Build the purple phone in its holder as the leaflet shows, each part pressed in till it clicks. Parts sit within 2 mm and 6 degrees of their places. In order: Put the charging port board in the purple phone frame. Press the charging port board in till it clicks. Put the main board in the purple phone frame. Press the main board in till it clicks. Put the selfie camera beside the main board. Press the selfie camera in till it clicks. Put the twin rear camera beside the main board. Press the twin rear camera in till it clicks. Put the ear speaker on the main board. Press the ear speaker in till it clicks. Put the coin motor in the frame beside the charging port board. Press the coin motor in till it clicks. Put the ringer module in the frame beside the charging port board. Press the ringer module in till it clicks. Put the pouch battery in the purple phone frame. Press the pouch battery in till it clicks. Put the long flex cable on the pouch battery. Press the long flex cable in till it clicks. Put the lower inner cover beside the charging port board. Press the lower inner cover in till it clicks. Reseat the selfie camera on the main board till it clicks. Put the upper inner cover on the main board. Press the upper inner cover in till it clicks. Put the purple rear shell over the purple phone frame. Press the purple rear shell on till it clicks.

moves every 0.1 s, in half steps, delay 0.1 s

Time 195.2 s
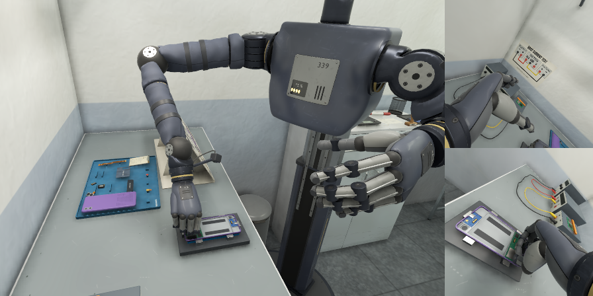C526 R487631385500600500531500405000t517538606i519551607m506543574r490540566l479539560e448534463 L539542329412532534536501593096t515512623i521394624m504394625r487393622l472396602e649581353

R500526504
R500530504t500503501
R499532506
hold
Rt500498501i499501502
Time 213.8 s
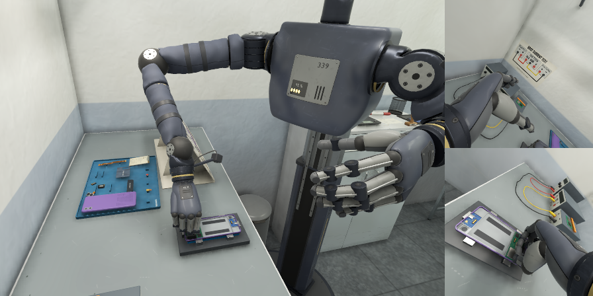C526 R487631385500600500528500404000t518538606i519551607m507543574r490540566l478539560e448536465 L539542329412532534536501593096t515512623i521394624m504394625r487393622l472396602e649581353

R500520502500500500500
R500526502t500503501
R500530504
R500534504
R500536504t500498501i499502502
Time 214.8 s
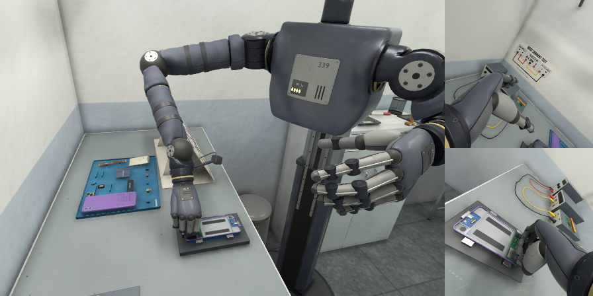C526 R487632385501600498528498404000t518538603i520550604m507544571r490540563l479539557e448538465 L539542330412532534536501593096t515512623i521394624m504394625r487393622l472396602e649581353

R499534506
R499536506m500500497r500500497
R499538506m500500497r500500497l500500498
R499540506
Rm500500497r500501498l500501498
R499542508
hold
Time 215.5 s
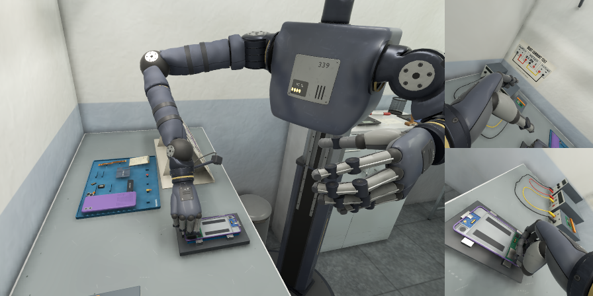C526 R487632385501600498528498404000t518538602i520550603m507544564r490541557l479540552e448538465 L539542330412532534536501593096t515512623i521394624m504394625r487393622l472396602e649581353

Rt500504502m500501498r499501499l500501499
hold
hold
R499544508r500501499l500501499
hold
R499546508
Rr500502499
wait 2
R499538508
R499530508
R499516506
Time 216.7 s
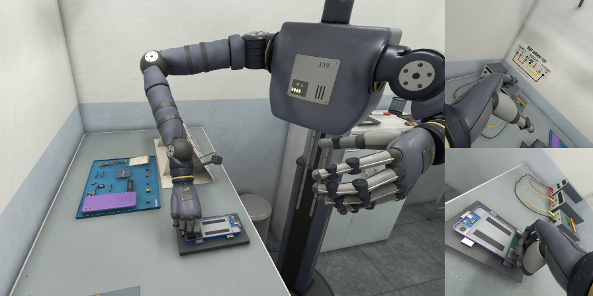C526 R487632385501600498528498404000t518538603i520550603m507545563r490543556l478542551e448538465 L539542330412532534536501593096t515512623i521394624m504394625r487393622l472396602e649581353

R499502506
R499494506
R500488504
Rt501504499i501497499
R502496500
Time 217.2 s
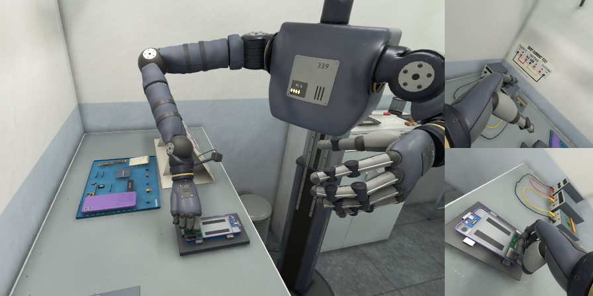C526 R487630386500600500528500404000t518540606i520551607m507545563r490543556l478542551e448535466 L539542329412532534536501593096t515512623i521394624m504394625r487393622l472396602e649581353

R502500500
Ri500496498
hold
R500500500i500497498 L500500500
Rt500499499i500502499m499500502r500498502l500499501
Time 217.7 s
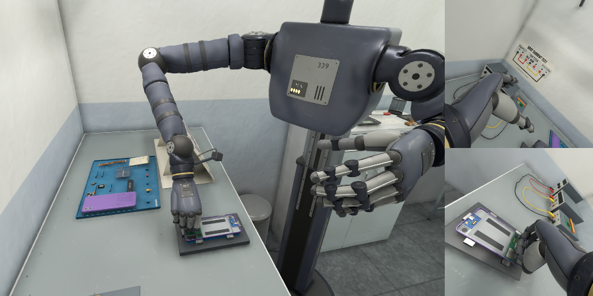C526 R487629386500600500528500404000t518540606i519550607m507545563r490543556l478542551e448535466 L538542329412532534536501593096t515512623i521394624m504394625r487393622l472396602e649581353

R498500498t500493501i499510501m499499507r500498504l501498505
R496500496t500489501i498514501m499499510r500498509l501498508
R494500496i498512501r500499508
R494500496t500494500m500500505
R494500497l500500502
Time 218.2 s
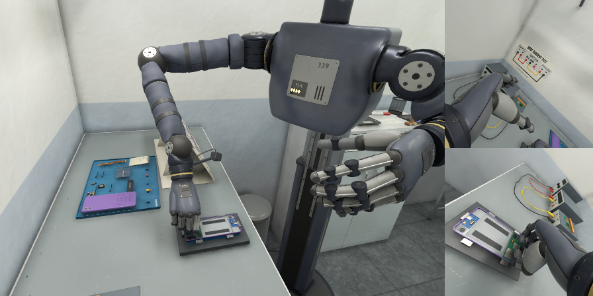C526 R486629385500600500528500404010t518529607i518565608m506544573r490541565l479539559e448535465 L538542329412532534536501593096t515512623i521394624m504394625r487393622l472396602e649581353

R496500498
R498500498
hold
hold
R500502500
R500506500500502500500
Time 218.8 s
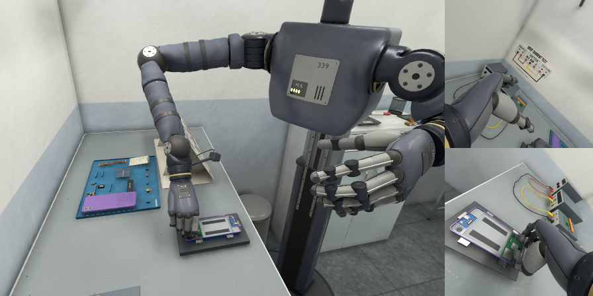C526 R486629384500600500528500404011t518529606i517565608m506543574r490541566l479539560e448534464 L539542329412532534536501593096t515512623i521394624m504394625r487393622l472396602e649581353

R500510500
R500510502
R500508500
hold
R500504500
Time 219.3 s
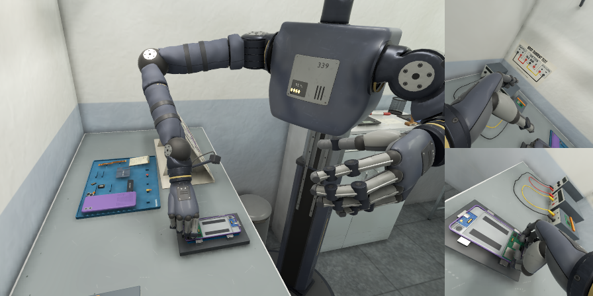C526 R486631384500600500527500404011t517529606i517565607m506543574r490541566l479539560e448536464 L539542329412532534536501593096t515512623i521394624m504394625r487393622l472396602e649581353

L500500500
Rt500501501
hold
Rt500504501i500496501
Rt500505500
Ri500495500
Ri501494500
Rt501498500
Rt500497500i500495500
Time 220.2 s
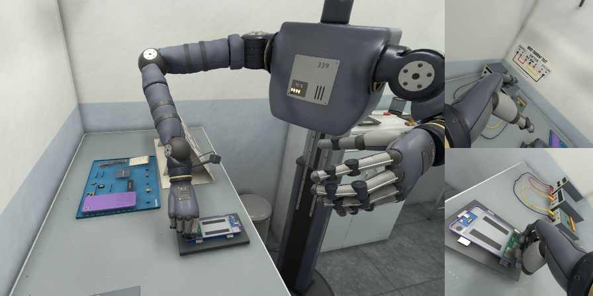C526 R486631384500600500527500404004t517532606i518560608m506543574r490541566l479539560e448536464 L539542329412532534536501593096t515512623i521394624m504394625r487393622l472396602e649581353

Rt500499500i500499499
Rt500504499i500497498m500500498r500500499l500500499
Ri501497498m500500497r500500497l500500497
Rm500500497l501500497
Rm500500497r500500497
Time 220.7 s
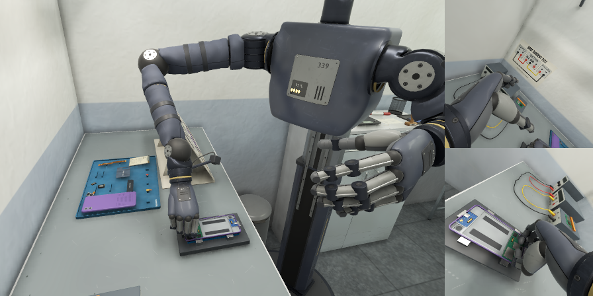C526 R486631384500600500527500404004t517532606i518559608m506544572r490541564l479539558e448536464 L539542329412532534536501593096t515512623i521394624m504394625r487393622l472396602e649581353

Rm500500497r500500497l501501498
R500502500m500500497l500500498
hold
R500502502500502500500m500500497r500500497l500500498
hold
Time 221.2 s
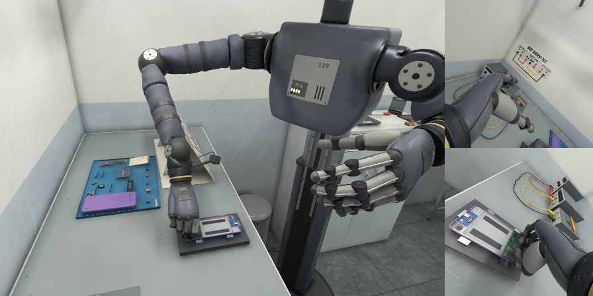C526 R486631384500600500527500404004t518532607i519559608m506544568r490541560l479539555e448536465 L539542329412532534536501593096t515512623i521394624m504394625r487393622l472396602e649581353

hold
Rm500501498r499501499l500501499
R500502502500502500500
hold
hold
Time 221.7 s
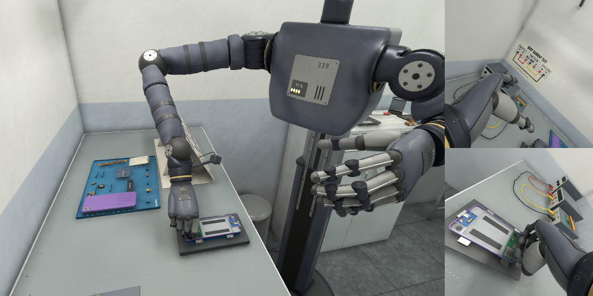C526 R486631385500600500526500403004t517533606i518559609m506545564r490542558l478541553e448537466 L539542329412532534536501593096t515512623i521394624m504394625r487393622l472396602e649581353

Ri500496498r500501499
Rt500501499i500499499r500501500
Rt500499500i500501500r500499500
Rt500497500i500502500r500499500
Rt500496501i500504500
Rt500495501
Ri500504500
Rt500496500i500502500
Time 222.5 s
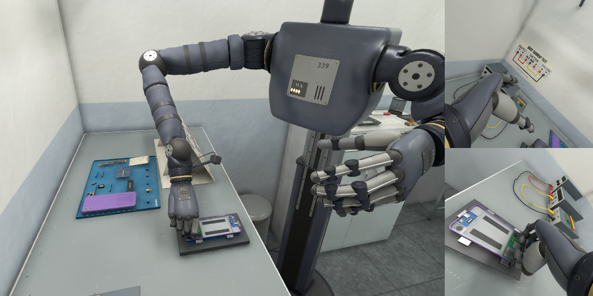C526 R486631385500600500526500403010t517529606i518563608m506545564r490541558l478541553e448537466 L539542329412532534536501593096t515512623i521394624m504394625r487393622l472396602e649581353

hold
R500498500
R500494500t500499501
R500490500500498500500i499499499m500499510r500499508l501498507
R502490500t500503499i500497498m500499508r500500507l501499506
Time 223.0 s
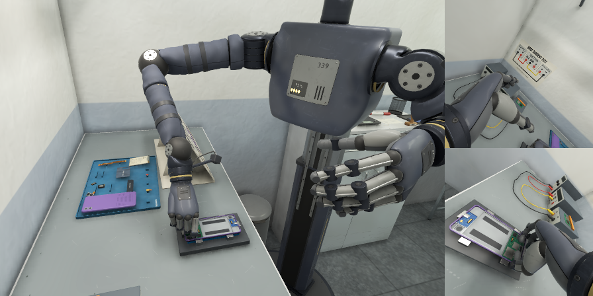C526 R486630385500600500526500403013t517526607i518564608m506544566r490540559l479540554e448536466 L539542329412532534536501593096t515512623i521394624m504394625r487393622l472396602e649581353

R502492500t500501499i500499499m500499508r500500507l500499506
Rt500503499i500498499m500500501r500501501l500500501
Rt500501501i499502501m500500502r500500501l500500501
hold
Rt500503500i500497501
R502500500t500505500
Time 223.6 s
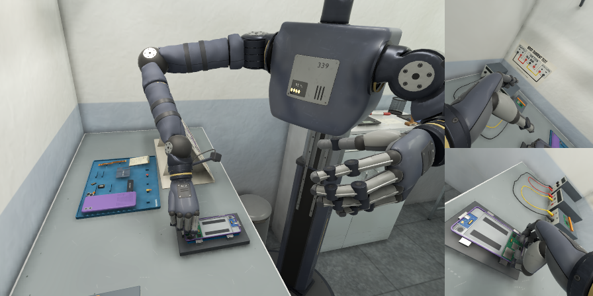C526 R486630385500600500527500404009t517530607i518564608m506543574r490540566l479539560e448535466 L539542329412532534536501593096t515512623i521394624m504394625r487393622l472396602e649581353

R504502500t500505500i501495500
R504504502i501495500
R504504504t500502500i501495500
R504502504i500495500
R504502504t500502500i500495500
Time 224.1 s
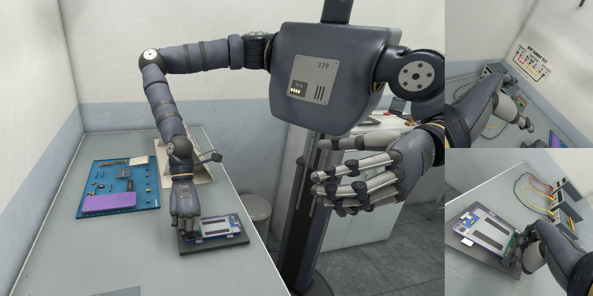C526 R487630385500600500526500404000t517535607i519556608m506543574r490540566l479539560e448537466 L539542329412532534536501593096t515512623i521394624m504394625r487393622l472396602e649581353

R502504502t500503500i500495500
R502506500t500503500
R502508500t500503500
R500510500t500504500
R500514502t500505500
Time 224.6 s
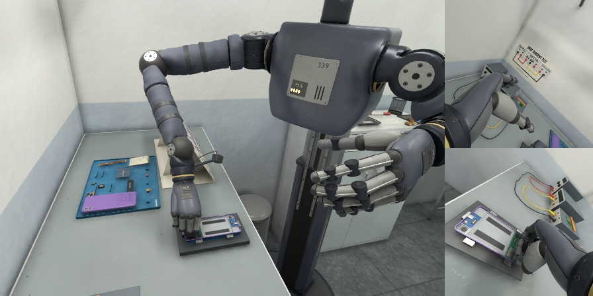C526 R487631385500600500527500404000t517538607i519551607m506543574r490540566l479539560e448538466 L539542329412532534536501593096t515512623i521394624m504394625r487393622l472396602e649581353

R500518502
R500524502t500499500
R500528502t500501499i500498500m500500499l500500499
R500530504t501504498i501496499m500500497r500500497l501500497
R499530506
